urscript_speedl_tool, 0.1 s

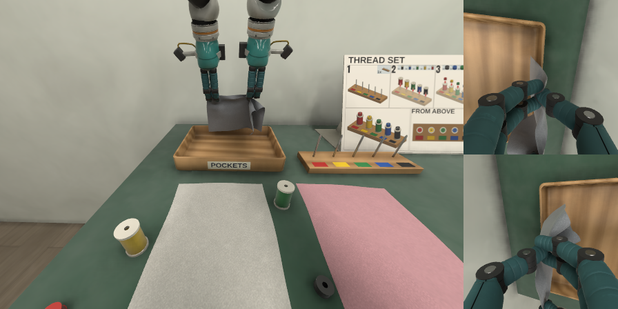R 62 95 498, -1 94 33, -1 33 -94, 0, tips 0 -1 142, 12 1 143, -12 7 146. L -56 99 499, 2 94 33, 1 -33 94, 0, tips 0 4 146, 12 -5 147, -12 -5 147. Base. Head 3 32. Camera 258, 0 53 85, 100 0 0

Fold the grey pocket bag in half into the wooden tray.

speedl(in_tool([0.005, -0.001, -0.002, 0.02, 0.02, -0.01]), a=5) # right
rq_move(255) # right
set_thumb([0.000, 0.000, 0.000]) # right
set_index([0.000, 0.000, 0.000]) # right
set_middle([0.000, 0.000, 0.000]) # right
speedl(in_tool([0.000, 0.000, 0.000, 0.06, 0.03, 0.01]), a=5) # left
rq_move(255) # left
set_thumb([0.000, 0.000, 0.000]) # left
set_index([0.000, 0.000, 0.000]) # left
set_middle([0.000, 0.000, 0.000]) # left
set_base([0.000, 0.000, 0.00])
set_head([0.00, 0.00])
